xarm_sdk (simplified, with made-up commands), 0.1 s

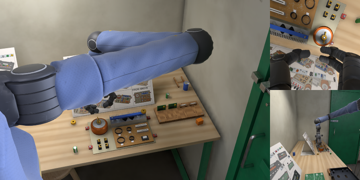R 547 -464 91, 1 0 -100, -20 98 0, 26, tips 0 -25 158, 15 24 160, -15 23 160. Base. Camera -591 -313 1180, 73 -21 -65, -27 -96 -1
arm.set_servo_cartesian([547.4, -463.6, 90.9, 179.9, 0.5, -168.7])
arm.set_gripper_position(146)
arm.move_thumb(0.0, -25.1, 158.2)
arm.move_index(15.2, 23.9, 159.7)
arm.move_middle(-15.2, 23.5, 159.9)
base.move(0.0, 0.0, 0.0)

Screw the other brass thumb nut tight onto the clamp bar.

arm.set_servo_cartesian([554.2, -428.5, 88.8, 179.8, 0.5, -142.2])
arm.set_gripper_position(148)
arm.move_thumb(0.0, -24.4, 158.3)
arm.move_index(15.2, 24.0, 159.6)
arm.move_middle(-15.2, 23.8, 159.6)
